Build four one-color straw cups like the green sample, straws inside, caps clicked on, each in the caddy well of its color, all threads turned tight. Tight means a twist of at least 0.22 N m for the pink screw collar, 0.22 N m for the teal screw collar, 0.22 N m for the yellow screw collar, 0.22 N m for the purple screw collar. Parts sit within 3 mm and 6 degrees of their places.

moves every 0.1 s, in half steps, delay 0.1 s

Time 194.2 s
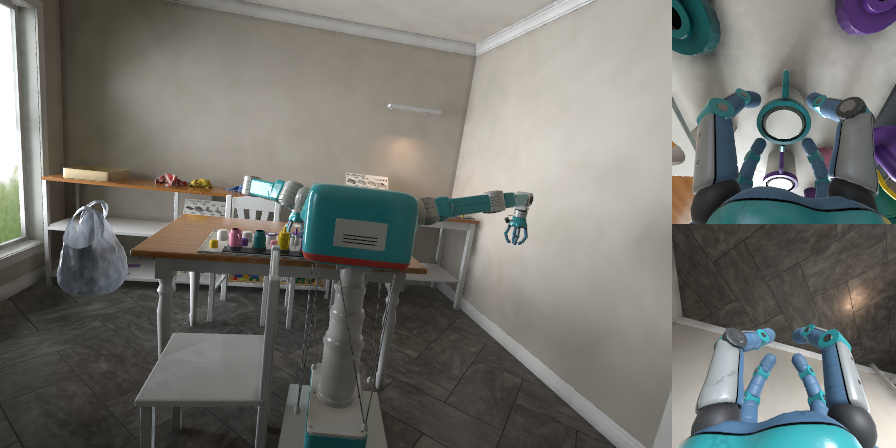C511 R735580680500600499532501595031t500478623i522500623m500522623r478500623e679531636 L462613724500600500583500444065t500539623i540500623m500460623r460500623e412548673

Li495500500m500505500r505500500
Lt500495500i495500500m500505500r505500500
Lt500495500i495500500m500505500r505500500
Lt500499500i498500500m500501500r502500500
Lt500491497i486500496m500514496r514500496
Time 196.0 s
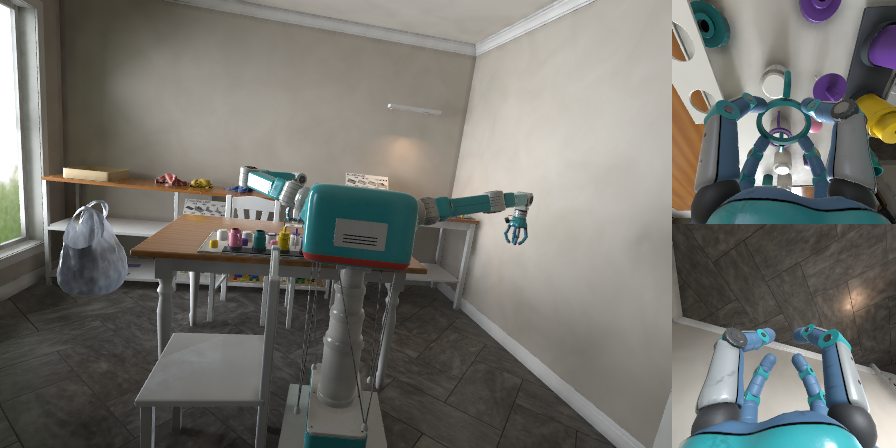C511 R735580680500600499532501595031t500478623i522500623m500522623r478500623e678531636 L457586717498600499572501431053t500533623i533500622m500467622r467500623e405533664

L436476403493558505500
L436490401491560505500
L436496401490560506500
L436498401489560504500
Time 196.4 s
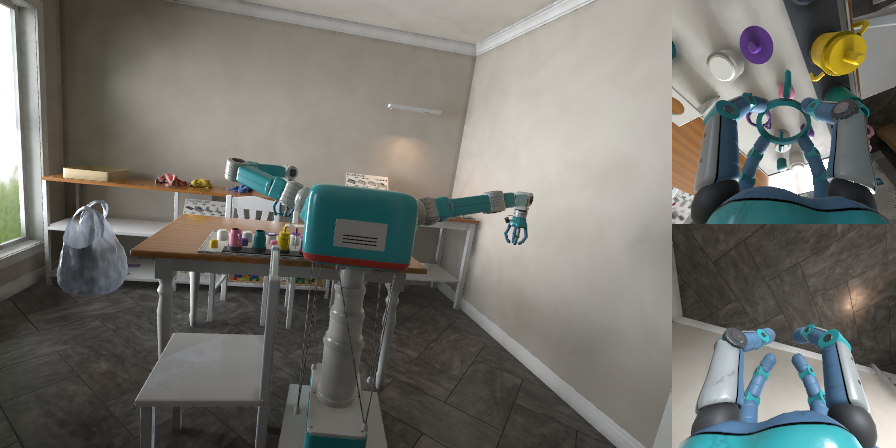C511 R735580680500600499532501595031t500478623i522500623m500522623r478500623e678531636 L444582698494600496541499409053t500533623i533500622m500467622r467500623e396529649

L436510403489558504500
L442524411491554504500
L457540433492542501500
L470552456494528500500
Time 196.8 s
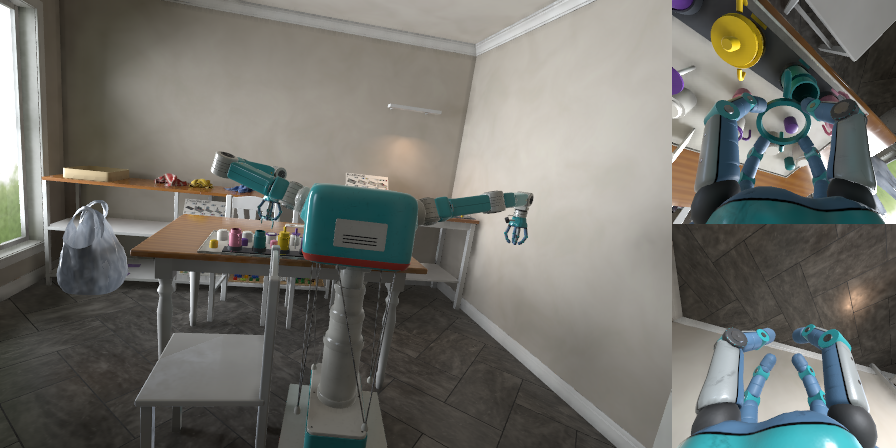C511 R735580680500600499532501595031t500478623i522500623m500522623r478500623e678531636 L430585677488599493499493400053t500533623i533500622m500467622r467500623e391523625

L485546478496514501500
L495532493498504501500
L499516498
hold
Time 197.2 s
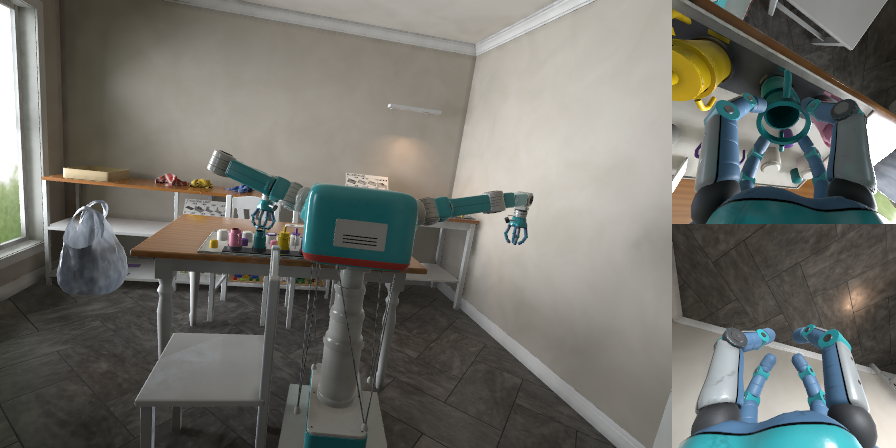C511 R735580680500600499532501595031t500478623i522500623m500522623r478500623e678531636 L426595671487599492485490402053t500533623i533500622m500467622r467500623e390523620

L500498500500500500500
hold
hold
hold
hold
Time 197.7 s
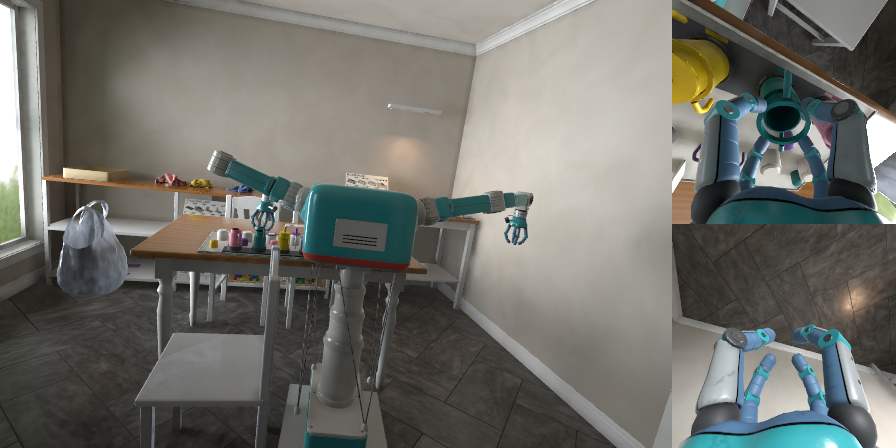C511 R735580680500600499532501595031t500478623i522500623m500522623r478500623e678531636 L426595671487599491486489402053t500533623i533500622m500467622r467500623e390523620

L501502502
L499508503
L499512503
L500510500
L497504497
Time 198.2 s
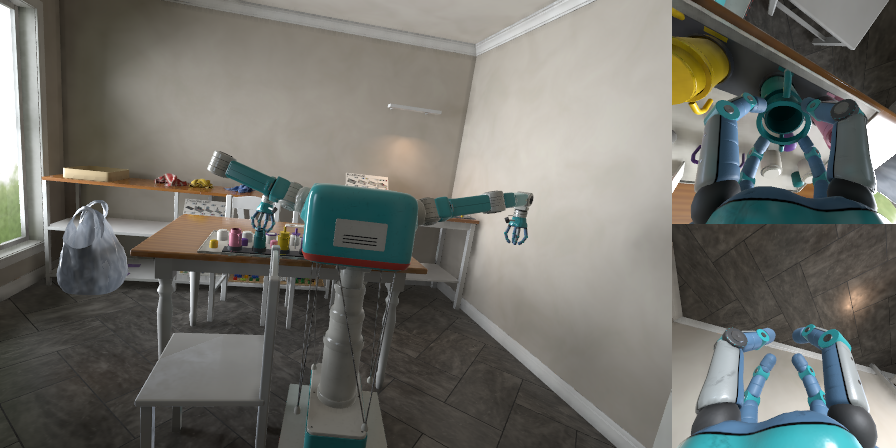C511 R735580680500600499532501595031t500478623i522500623m500522623r478500623e678531636 L426597672487599491485490402053t500533623i533500622m500467622r467500623e390524621

L493500494
L493500494506500493500
L497502497509500486500
L499500496511500483500
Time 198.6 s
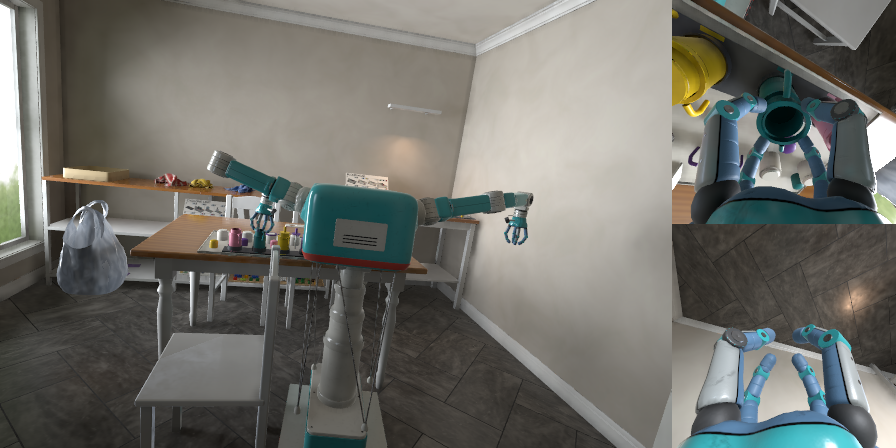C511 R735580680500600499532501595031t500478623i522500623m500522623r478500623e678531636 L425599671489599493485491401053t500533623i533500622m500467622r467500623e390523619

L499500498511500485500
L499500498507500491500
hold
hold
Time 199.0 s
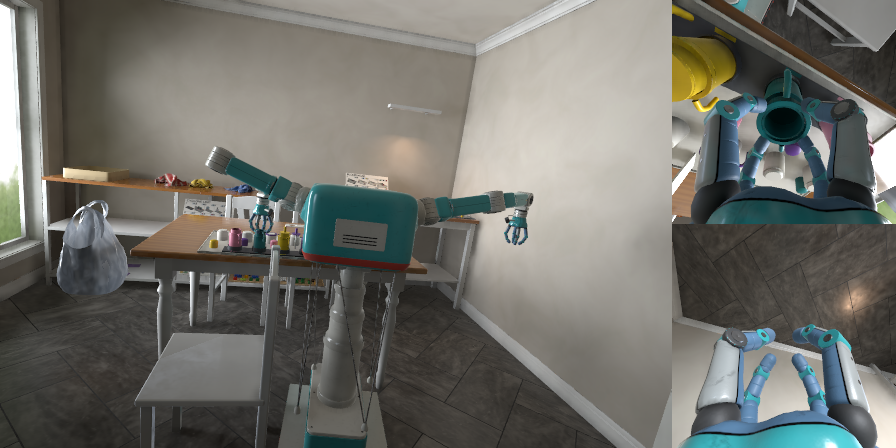C511 R735580680500600500532501595031t500478623i522500623m500522623r478500623e678531636 L425599671500600500485500401053t500533623i533500622m500467622r467500623e392519612

hold
L500506500
L502516499
L502520499
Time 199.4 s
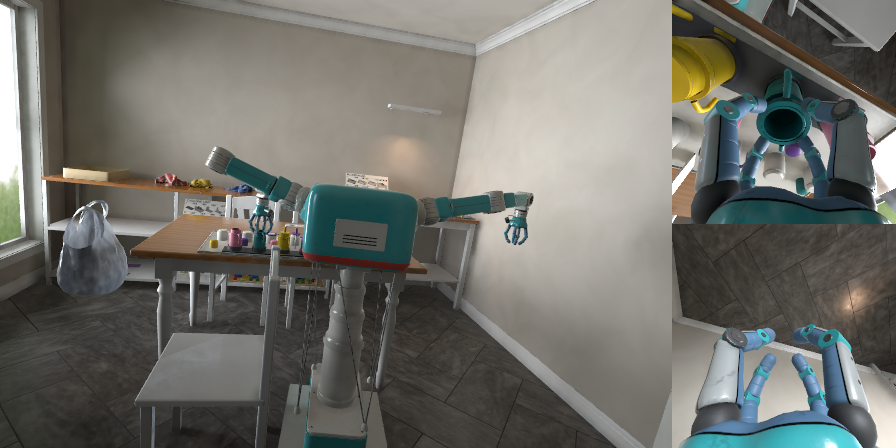C511 R735580680500600500532501595031t500478623i522500623m500522623r478500623e678531636 L425600671500600500485500401053t500533623i533500622m500467622r467500623e391520612

L502516499
L500508500
hold
hold
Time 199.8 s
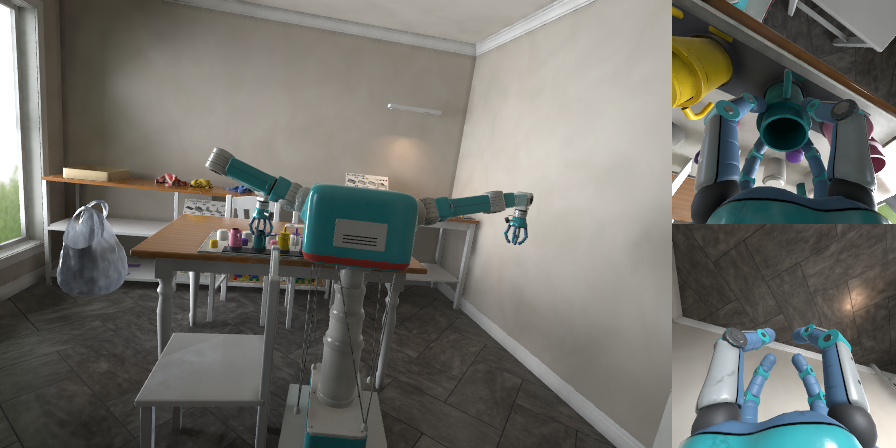C511 R735580680500600499532501595031t500478623i522500623m500522623r478500623e678531636 L425604671500600500485500401054t500533623i534500623m500466623r466500623e391521614

hold
Lt500488497i483500495m500517495r517500495
Lt500501500i499500500m500501500r501500500
Lt500502500i501500500m500499500r499500500
Lt500503500i502500500m500498500r498500500
Lt500503500i503500500m500497500r497500500
Lt500507500i508500500m500492500r492500500
Lt500507500i508500500m500492500r492500500
Lt500506500
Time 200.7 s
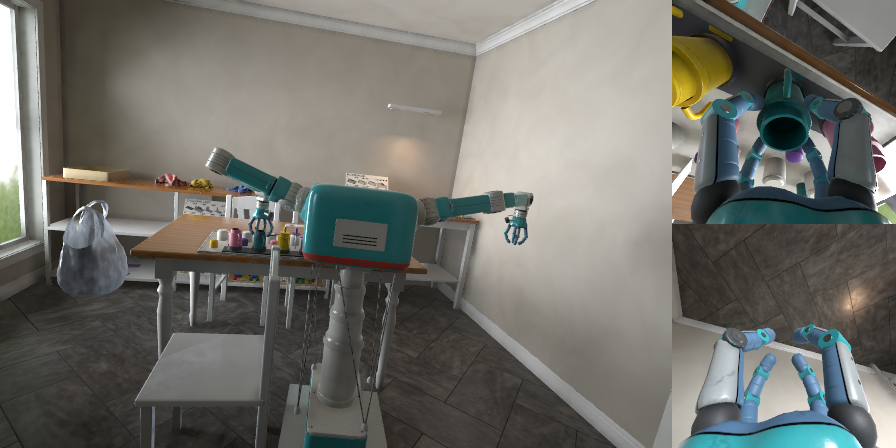C511 R735580680500600499532501595031t500478623i522500623m500522623r478500623e678531636 L425604671500600500485500401066t500540623i539500623m500461623r461500623e391521614

hold
hold
hold
hold
L500482500
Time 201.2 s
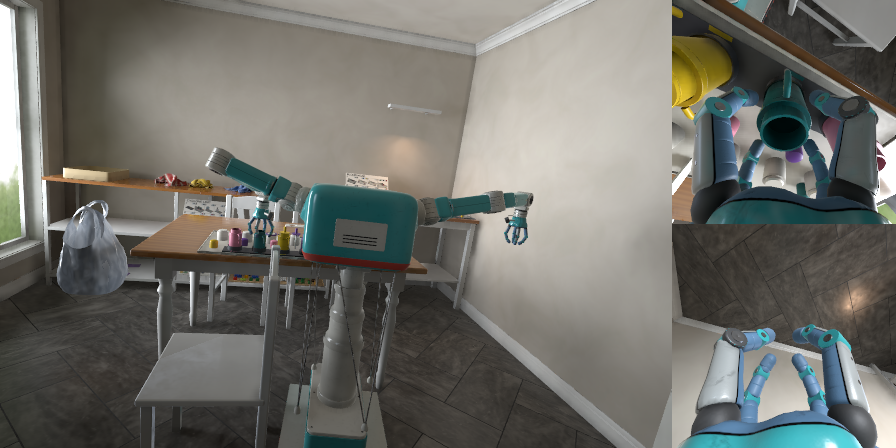C511 R735580680500600499532501595031t500478623i522500623m500522623r478500623e678531636 L425604671500600500485500401074t500544623i544500623m500456623r456500623e391521614

L501460502
L503440514500490500500
L504434533500478500500
L506464566499458498500
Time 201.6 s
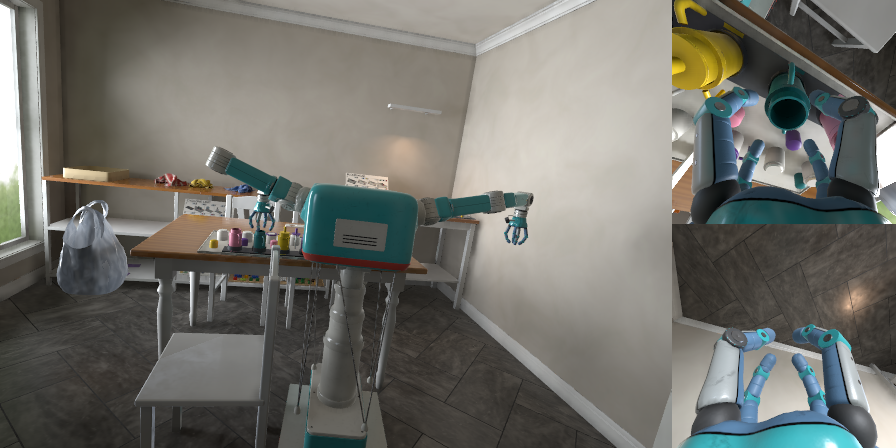C511 R735580680500600500532501595031t500478623i522500623m500522623r478500623e678531636 L426594674499600500490500400074t500544623i544500623m500456623r456500623e392519613

L512502596501440497500
L512522609500432500500e500548610
L512526609500432500500
L514524606503432501500
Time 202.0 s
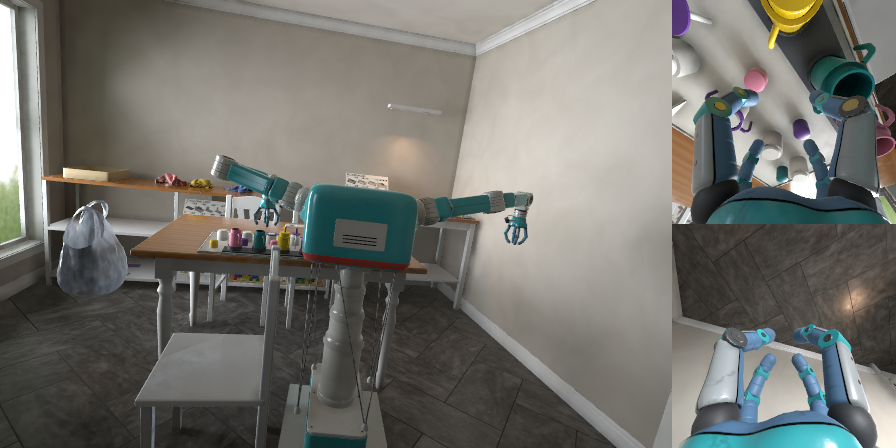C511 R735580680500600499532501595031t500478623i522500623m500522623r478500623e678531636 L428595695500600499534499406074t500544623i544500623m500456623r456500623e391527630

L513526598503434501500
L509524584502444499500
L508524565500456500500
L505522541501472502500
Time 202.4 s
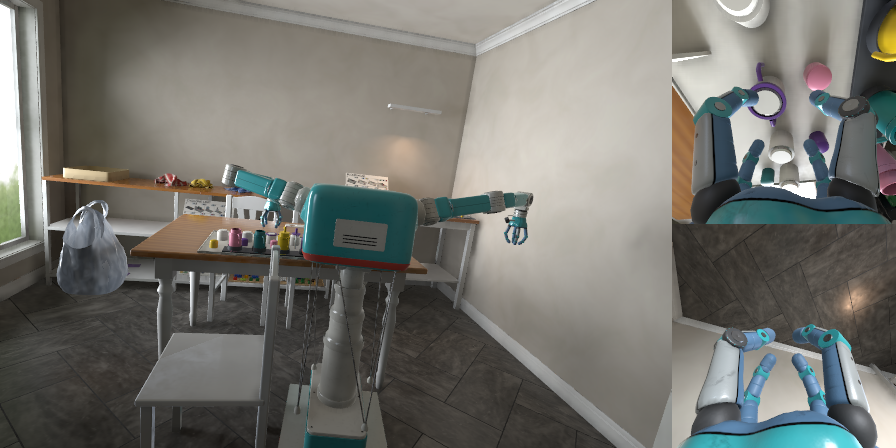C511 R735580680500600500532501595031t500478623i522500623m500522623r478500623e678531636 L431602717500600499575499434074t500544623i544500623m500456623r456500623e397538653

L502518521503486501500
L500510506
L500502500
hold
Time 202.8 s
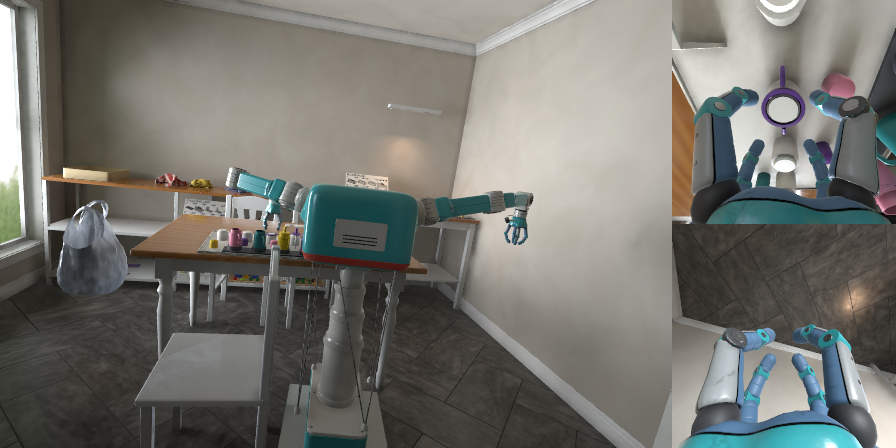C511 R735580680500600500532501595031t500478623i522500623m500522623r478500623e678531636 L432605720500600500579500439074t500544623i544500623m500456623r456500623e398540656

hold
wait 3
L498508501
L498518501
L499526498
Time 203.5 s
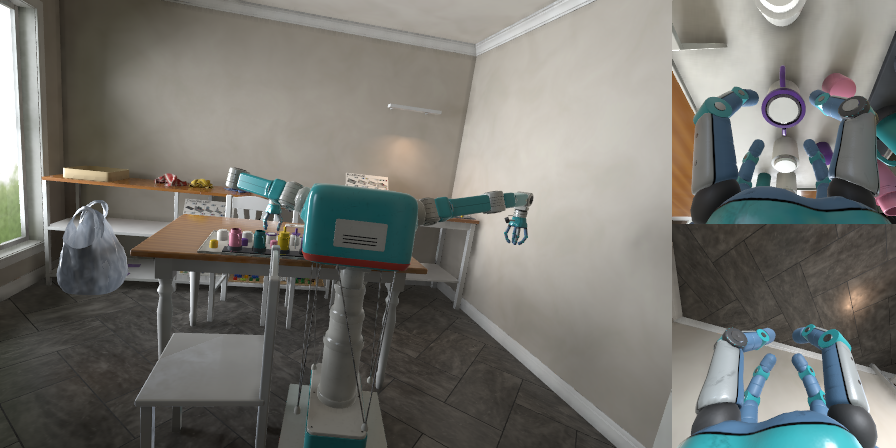C511 R735580680500600499532501595031t500478623i522500623m500522623r478500623e678531636 L431605720500600500579501438074t500544623i544500623m500456623r456500623e398540656

L500528500
L500524500
L500516500
L499506498
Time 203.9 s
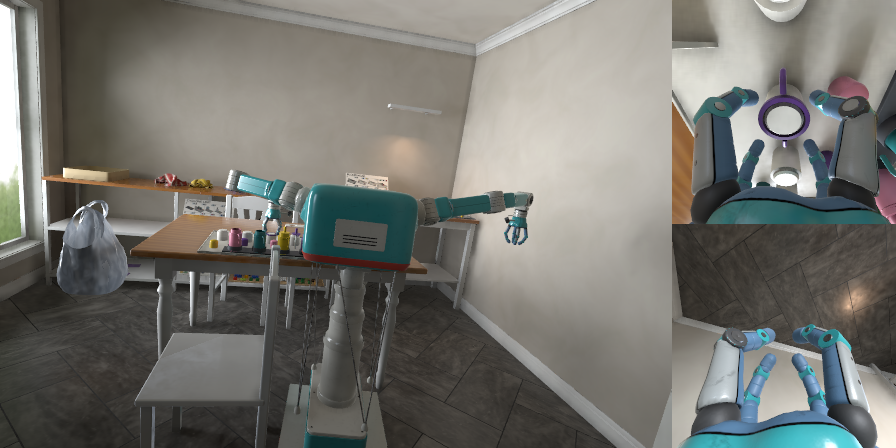C511 R735580680500600499532501595031t500478623i522500623m500522623r478500623e678531636 L431612720500600500579500438074t500544623i544500623m500456623r456500623e399543657

L499500498
hold
Lt500496500i496500500m500504500r504500500
Lt500495500i495500500m500505500r505500500
Lt500495500r505500500
Lt500495500i495500500m500505500r505500500
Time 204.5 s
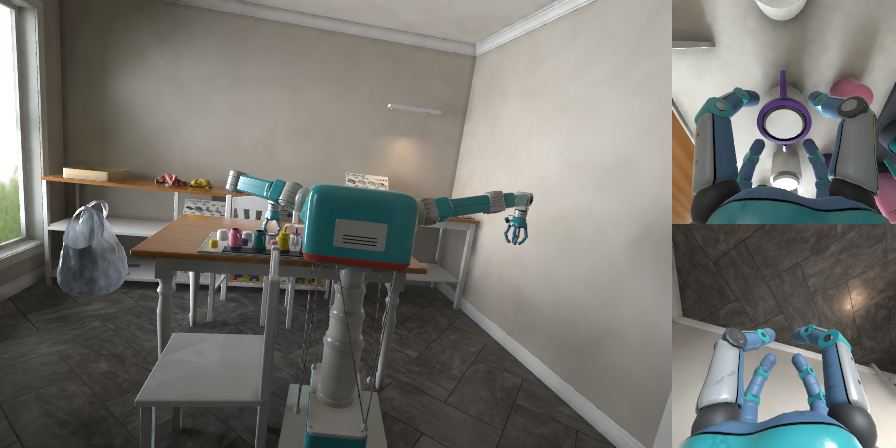C511 R735580680500600499532501595031t500478623i522500623m500522623r478500623e678531636 L431613720500600500579500438068t500540623i541500623m500459623r459500623e399543657

Lt500495500i495500500m500505500r505500500
Lt500495500i495500500m500505500r505500500
Lt500495500i495500500m500505500r505500500
Lt500495500i495500500m500505500r505500500
